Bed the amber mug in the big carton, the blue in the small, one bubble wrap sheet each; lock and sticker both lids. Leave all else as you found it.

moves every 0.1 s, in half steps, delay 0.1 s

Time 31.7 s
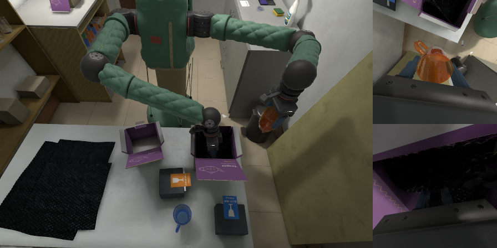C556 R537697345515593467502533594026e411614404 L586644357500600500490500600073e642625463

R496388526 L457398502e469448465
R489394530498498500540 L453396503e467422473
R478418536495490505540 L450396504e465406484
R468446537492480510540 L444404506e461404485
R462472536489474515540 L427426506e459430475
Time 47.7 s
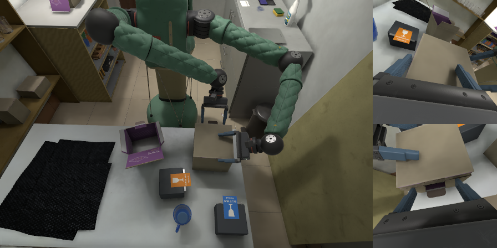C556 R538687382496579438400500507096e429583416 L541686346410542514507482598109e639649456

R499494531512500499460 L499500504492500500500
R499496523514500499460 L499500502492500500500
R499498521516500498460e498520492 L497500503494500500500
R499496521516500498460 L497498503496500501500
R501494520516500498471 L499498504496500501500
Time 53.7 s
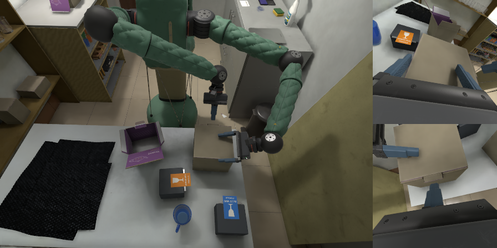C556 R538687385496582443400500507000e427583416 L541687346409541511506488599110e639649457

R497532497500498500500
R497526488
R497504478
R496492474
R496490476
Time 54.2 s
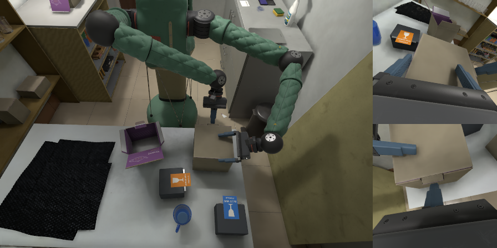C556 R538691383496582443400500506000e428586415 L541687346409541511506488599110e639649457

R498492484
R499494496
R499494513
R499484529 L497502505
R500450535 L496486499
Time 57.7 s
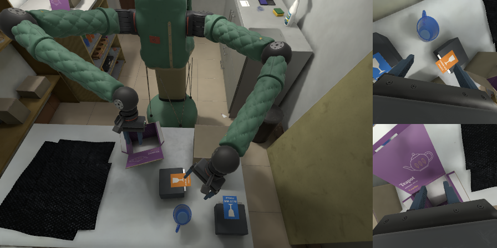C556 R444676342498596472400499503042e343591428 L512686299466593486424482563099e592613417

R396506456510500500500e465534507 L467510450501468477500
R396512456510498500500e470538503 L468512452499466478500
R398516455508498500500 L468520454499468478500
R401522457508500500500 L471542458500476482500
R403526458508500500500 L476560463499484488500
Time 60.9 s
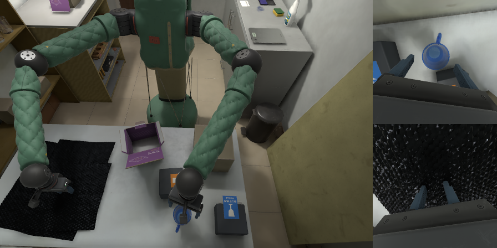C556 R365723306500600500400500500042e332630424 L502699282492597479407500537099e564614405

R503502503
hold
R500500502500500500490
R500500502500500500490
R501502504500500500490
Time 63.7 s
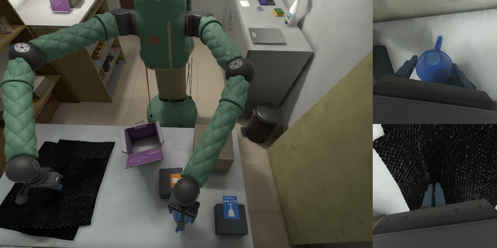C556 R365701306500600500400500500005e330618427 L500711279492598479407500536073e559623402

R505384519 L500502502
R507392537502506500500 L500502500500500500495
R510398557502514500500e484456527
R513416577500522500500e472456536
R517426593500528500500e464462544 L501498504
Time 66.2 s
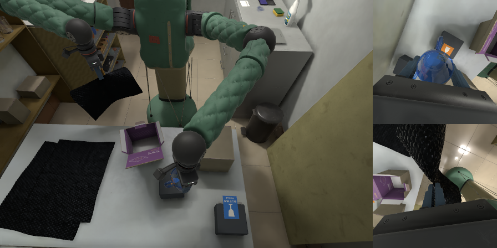C556 R409648420500600500451500587005e300579479 L500657303491600496476502597073e573595414

R610500553500530500500e574440441 L501454555504538501500
R604500544500528500500e578442441 L501462562504538501500
R566500527500518498500e552466460 L502476567504538501500
R527498510 L497482573502538501500
L496490575502538501500
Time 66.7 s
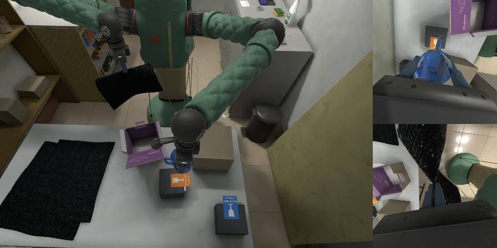C556 R430648430500600500470500595005e314567471 L500649316491600502508499600073e580591418

L494494574504538501500
L497500573505538503500
L500502574505538503500
L502504576505538503500e528512512
L498504575503538503500e523510509
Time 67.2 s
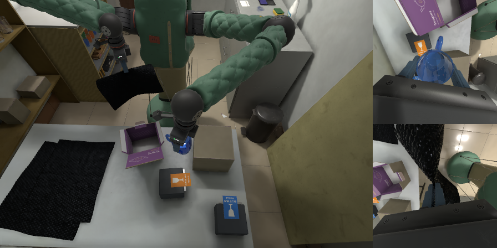C556 R430648430501600500470500596005e314567471 L499649334491599507541497591073e591592424

R501496504 L497502573503538505500e522514507
L497500571505538505500e520518505
L498500566505538505500e517518504
L499500562503538505500e517520504
L499498562504538507500e517518504
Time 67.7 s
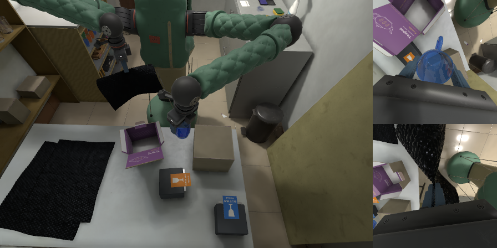C556 R431648430501600500470500595005e314567471 L499650354491599514573497569073e601594429

R500498502 L499498562504536507500
L498496560504536507500
L497496556503534505500
L499496537503522503500
hold
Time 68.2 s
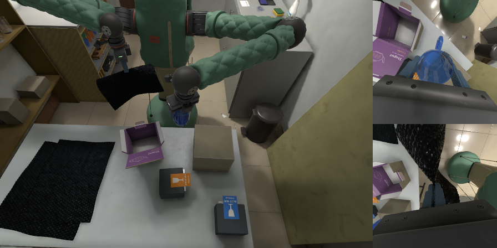C556 R431648430501600500470500595005e314567471 L498650369491598520591500542073e607598432

L501496504500502500500
hold
R500498502500502500500 L500496502500500500500
L499496502
hold
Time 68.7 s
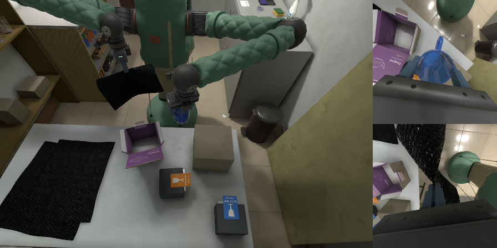C556 R431648430501600500471500596005e314567471 L498650370491597520591500541073e607598432

hold
R499496502
L499496502
R499498504
hold
hold
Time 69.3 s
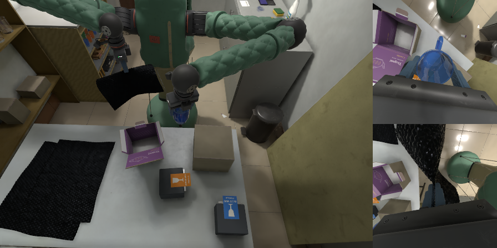C556 R430648430501600500471500596005e313567471 L498650370491597520591500541073e607598431

hold
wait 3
R510524467496500499500
R521550433489500499500e529518443
R526566413487502497500e537520433
R528566415484502496500e537522435
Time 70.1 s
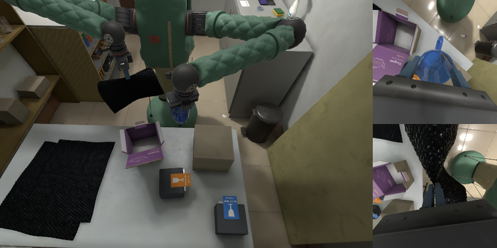C556 R434657419502600495471505596005e318570463 L498650370491597520591500541073e607598431

R527562417484500496500e537524435 L501494504
R525560418484500496500e538528437
R526556413484500496500e540528438
R527550409482500494500e541530440
R530540404480500495500e539530443
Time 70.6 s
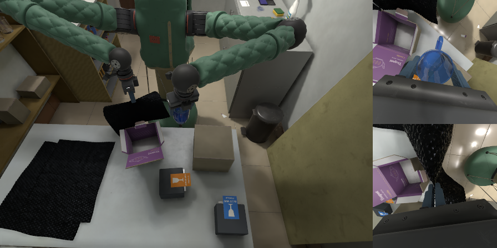C556 R441673396505598483471518594005e327575449 L498650370491597520591500541073e607598432

R531534400480500495500e540530445
R530530398484500492500e538534447
R530526398487500491500e536542446
R529524400491498490500e532548447
R528530405495496487500e530556447
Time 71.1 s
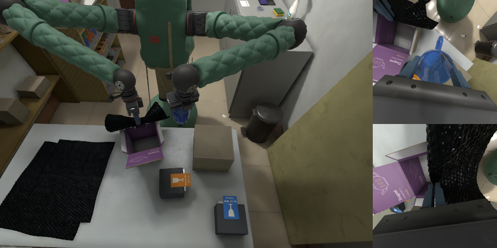C556 R449681370512595472472530591005e336583437 L498650370491597520591500541073e607598432

R522546422499496486500e521566452
R514560447501496487500e514570457
R508572467501496489500e509568463
R505574478500498490500e510564467
R505576486e513560468
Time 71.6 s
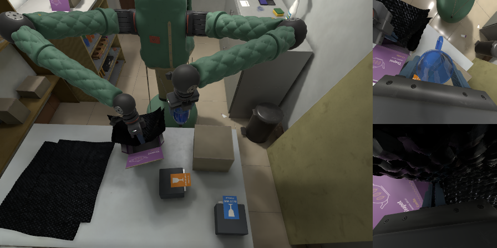C556 R453698356522594474473532591005e339597428 L498650370491597520591500541073e607598432

R503574489499500496500e517558469
R504576491e518554471
R502570491500498498522e520552472
R501542496
hold
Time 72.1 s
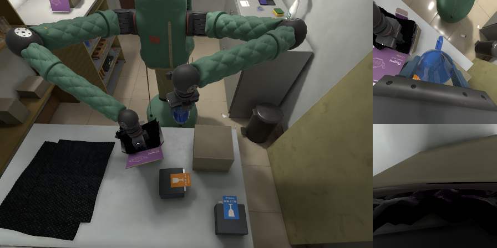C556 R454716353524594474472532591015e342607423 L498650370491597520591500541073e607598432

R499492502
R499484504 L498490509
R497448511 L504462532e501488506
R494410518 L508428558e512474522
R492386525 L506408575e515468527
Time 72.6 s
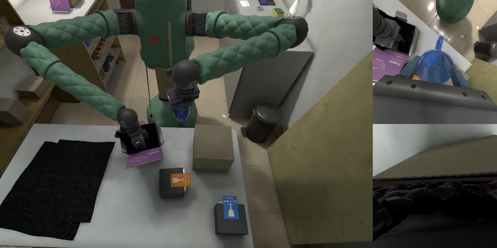C556 R454707354524593474472533590027e339601426 L499644375491597520591500541073e609594435

R492386527 L495412573e505470519
R491388523 L462432553e476470496
R486394518502500500474 L430460526e447476470
R462412503509500496500 L407492492e423486447
R439436486518498491500 L403518466e414500437
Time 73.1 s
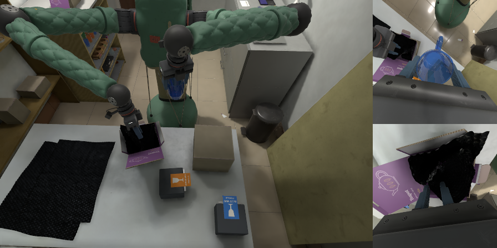C556 R451681359525593474473532591016e334591434 L490630386491598520591500541073e607587437

R418464469524496488500 L410540452e416514436
R409482459528496487500 L420554450e419522438
R405494456528496489500 L430564451e423532441
R406490455528496489500 L432568451e424536443
R405492458528498489500 L437572452e424542445
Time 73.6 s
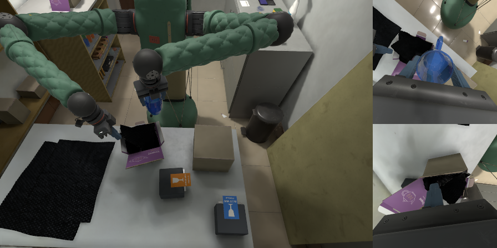C556 R429674350534594497472514595000e322600439 L469643374491597521591499541073e587588423

R412492460528498489500 L439572451e423544447
R446494474518498491500 L440574451e422550449
R484496494 L445568454e427548456
R503496503 L469542473e449538469
L492512492e476520485
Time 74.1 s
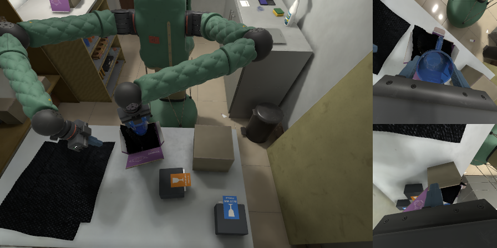C556 R414674342541590513471500596000e318608439 L451663360491597521591499541073e568598411

hold
hold
hold
L500498500
R502500500 L502498500
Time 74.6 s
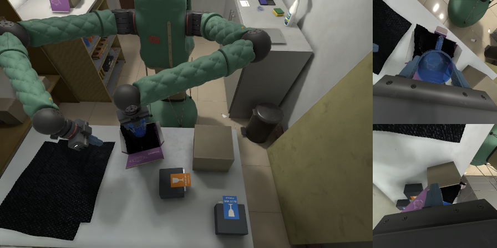C556 R414673343541590512471500596000e318608439 L452663360491597520591500541073e568598411

R504498499 L504496499
hold
L502496501
hold
hold
R500498502 L502544501
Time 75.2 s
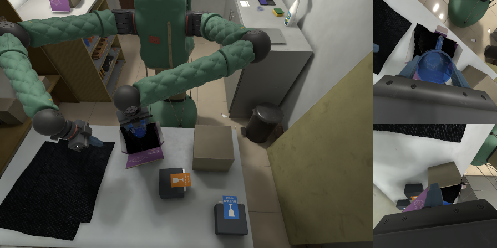C556 R414674342541590512471500596000e319608439 L452663360491597520591500541073e568599410

L503592503e491556480
L503618503e488568476
L502612501e486564479
L503612503e485566479
L503606503e485566481
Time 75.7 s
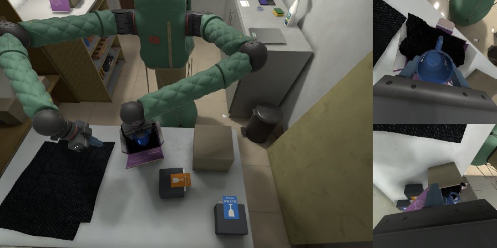C556 R414674342541590512471500596000e319608439 L452685360491597521591500541073e568609407

L500588502e484558483
L502570501e482548486
L502546501
L501528504
L501512504
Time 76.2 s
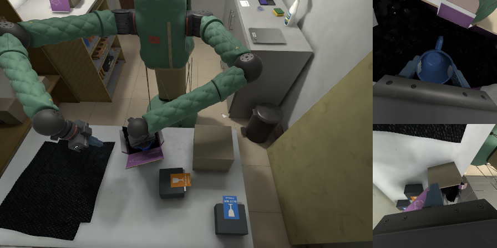C556 R414674342541590512471500596000e318608439 L452708360491597520591500541073e566620405

hold
L502502501
hold
R507500502 L502502501500500500513
R531514509500498502500 L502500501
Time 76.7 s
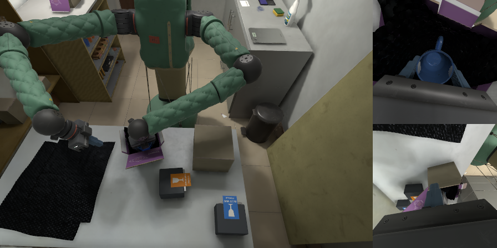C556 R414674342541590512471500596000e319608439 L452709360491597520591500541073e566620405

R551528516 L503496503
R545524514
L502490501
hold
L499484504
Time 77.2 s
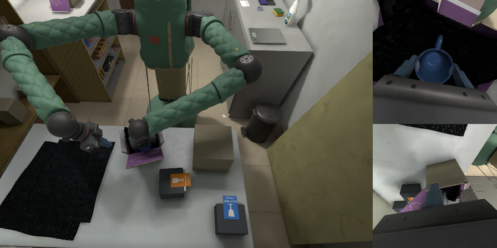C556 R421679344540591513470500595000e321609436 L452708360491597520591500541086e566620405

R503496503 L501448504
L502408501
L503386503e496456507
L506388507498500500490e496452509
L509414510486502495481
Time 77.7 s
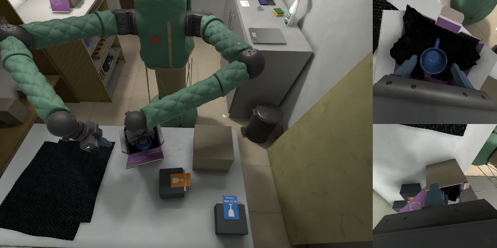C556 R422678344540591513470500595000e321609436 L452690360491598520591500541086e568609408

L514452513473502492500
L517474518465504490500
L522486523462504489500
L521490526462504489500
L520492524464504488500
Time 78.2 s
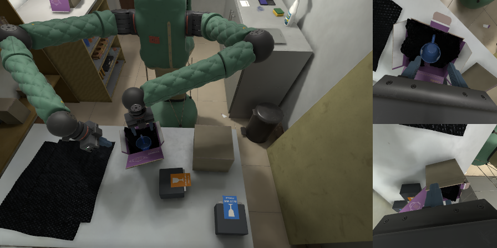C556 R421678344540591513470500595000e321609436 L455680364498600497592503538067e571598412

L520494524464504488500e493458514
L520494524464502488500
L523494527462502489500
L523496527464502486500
L521496526464504486500
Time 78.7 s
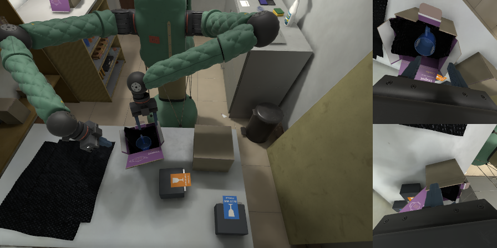C556 R421678344540591513470500595000e321609436 L461679370509592461594505534067e571583419

L518494524464504486500
L520494524464502486500
L518492522466502488500
L512494516479502491500
L506494507491500496500e484496496
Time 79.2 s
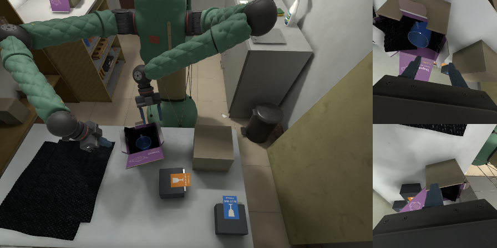C556 R421678344540591513470500595000e321609436 L465678376517574435596504529067e566576420

hold
hold
hold
hold
R501494504
L503496505
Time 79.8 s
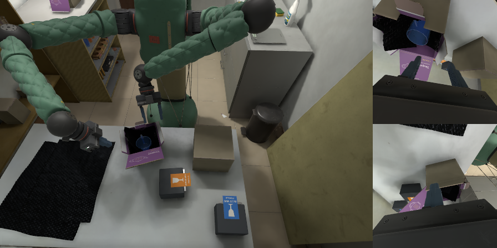C556 R421678344540591513470500595000e321609436 L466678376518573434595504530067e565575421

R503494503
hold
R503496503
hold
R509512504 L500510502500500502500
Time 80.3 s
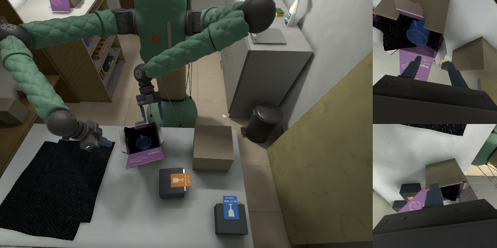C556 R421678345540591513470500595000e321609436 L466678376518573434595504530067e565575421

R525542508 L498534500500500506500
R536556514e521526476 L495542497497502511500
R538538513 L493528496494502518500
R533506510 L491504498495500520500
R530492511 L485488499494500518500
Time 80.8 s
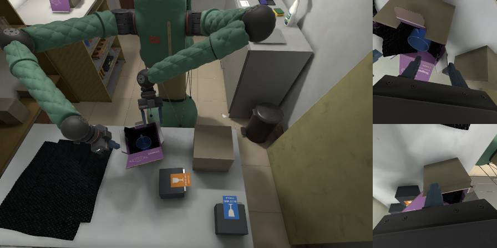C556 R428687346540591513470500595000e324612434 L464685375511573432595513529067e567581418

R524490513 L479484497495500512500
R521490509 L474486496
R522496507 L473492492500500502500e472506488
R531500509 L471498491e470506487
R536506512 L469506491
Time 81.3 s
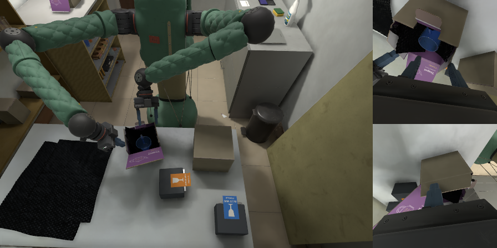C556 R435687349540591513470500595000e327611431 L457683374506572431594521529067e565582416

R538512513 L469512491
R536514512 L471516493
R532514511 L474518494
R523510509e522508482 L481516497501500496500
R516506508 L487514499503500487500
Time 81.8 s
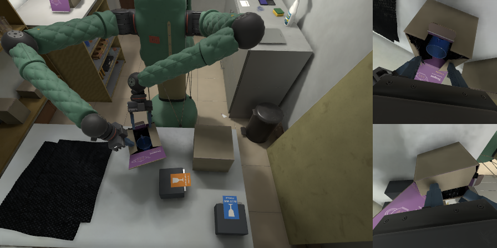C556 R443690351540591513470500595000e330612429 L450687371506572431594520529067e558585413

R512500505 L492512500505500480500
R505500505 L496512501508500473500
R493488498500500494500 L499510502508500475500
R470464489505500480500 L500504502505500486500
R453454475509502471500
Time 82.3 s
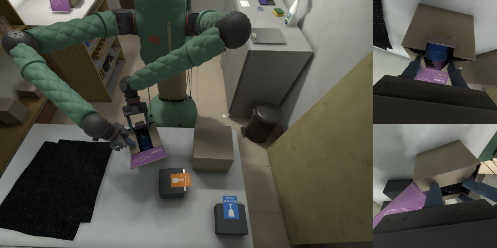C556 R443689351543589513470500595000e330612429 L448691371520573435596501529067e545584411

R447470460510502467500
R455488445510500465500
R471498431510500465500e513578478 L504498501
R491502424512500464500e541576459
R520500423510500467500
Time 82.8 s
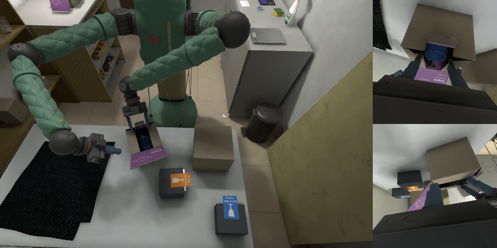C556 R432684335570568522471500596000e325630429 L448691371520573435596500530067e545584411

R539502424510500467500
R545498425510500465500
R551502438509500469500
R562500460505502478500
R575498486503502489500e569530464
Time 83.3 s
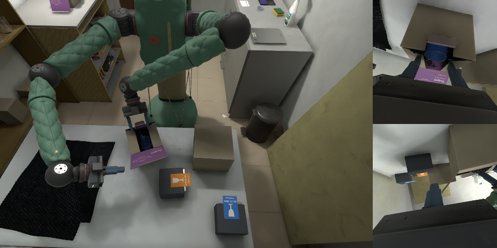C556 R443686317586544527470500595000e342646418 L448691371520574435596500529067e545584411

R578496507e550514477
R562482526500500498500e529502485
R528458536
R497436540
R486440545
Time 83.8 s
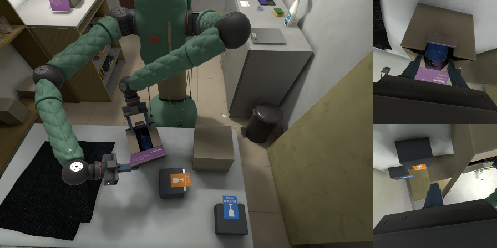C556 R454678323587542527471500596000e342643418 L448691371520573435596500529067e545583411

R485452549505500503540
R485456557514500505540
R487466563522500507540e479480514 Le499514494
R490480558527500508540
R496494550527498508540
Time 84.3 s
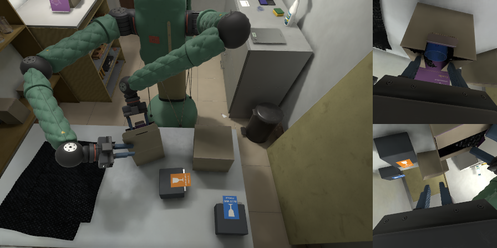C556 R450670336585542531471489595034e333638423 L448691371520573435596500530067e545584411

R505512544525498508540
R510522539522500507540
R508532533520500505529
R505536530517500504500 L500488506
R505536528514500505500e511518493 L496470517e498506499
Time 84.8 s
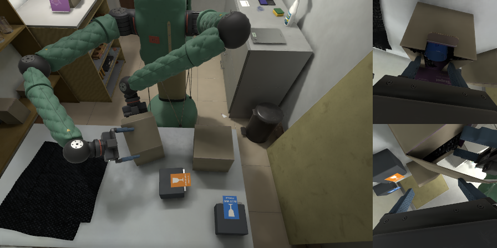C556 R451676346583539540472466590110e330638425 L448690371520574435596500530067e545583411

R502528526e507514496 L491458539e490478509
R502522526502500501500e501516498 L482460570504500501500
R500522527 L472468594509500502500
R501524522 L471482598513500503500
R504524516 L480488577511500503500
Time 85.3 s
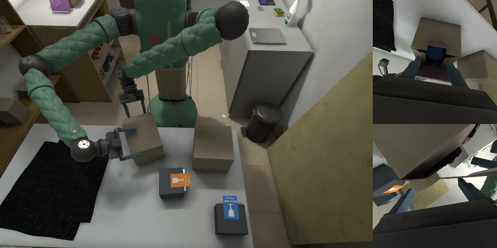C556 R451683353582539542473462589110e327641427 L443682389519577439596500529067e541577414

R505524513 L492494541
R503518512
R500514510496500499500
R500508508
hold
